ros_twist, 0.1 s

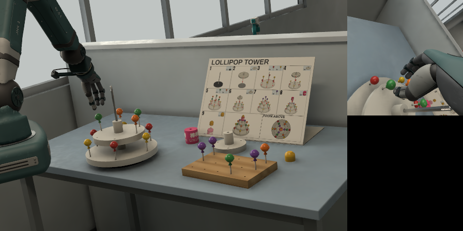R 382 433 197, 8 1 -100, 55 83 5, 33, tips 15 23 124, 21 71 126, 4 71 125. Base. Camera 30 -1349 598, 32 91 -26, 92 -36 -13

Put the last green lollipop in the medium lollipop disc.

twist: {linear: {x: 0.073, y: -0.091, z: 0.219}, angular: {x: 0.01, y: 0.00, z: -0.31}}
gripper: {position: 0.034}
thumb: {thumb_x: 0.000, thumb_y: 0.000, thumb_z: 0.000}
index: {index_x: 0.000, index_y: 0.000, index_z: 0.000}
middle: {middle_x: 0.000, middle_y: 0.000, middle_z: 0.000}
cmd_vel: {linear: {x: 0.000, y: 0.000}, angular: {z: 0.00}}
